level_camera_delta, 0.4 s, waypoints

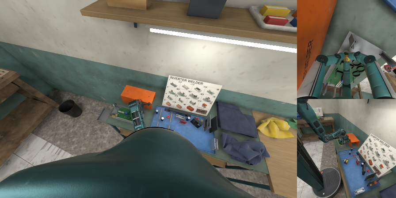R -97 819 383, -10 99 -3, -32 -6 -94, 13, tips 0 -14 151, 12 7 151, -15 9 152. Base. Camera 858, 0 84 54, 100 0 0

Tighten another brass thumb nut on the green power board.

R500499499501479500502t500499500i501501500m499500500 B500500500
